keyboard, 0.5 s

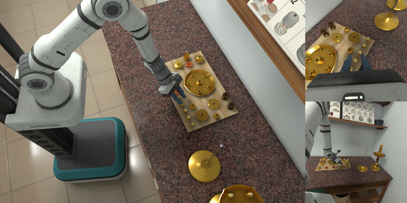R 115 972 501, 55 75 -37, -55 -1 -84, 29. Base. Camera 1060, -2 89 45, 100 2 0

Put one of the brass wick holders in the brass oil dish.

> d7 f8
